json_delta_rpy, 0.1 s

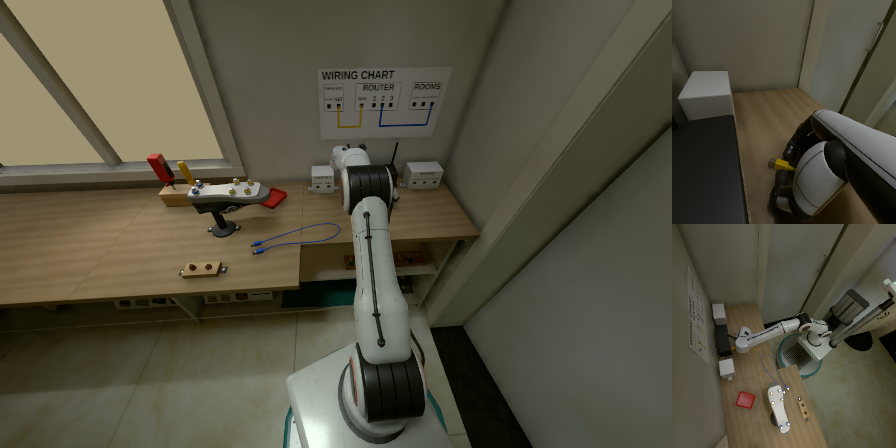R 649 -414 784, 21 -41 -89, -88 -48 1, 8, tips 25 45 154, 25 89 157, 9 61 105, -14 57 94, -30 55 85. Base. Camera 16 121 1424, 64 -30 -71, -42 -91 0

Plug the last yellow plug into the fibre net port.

{}
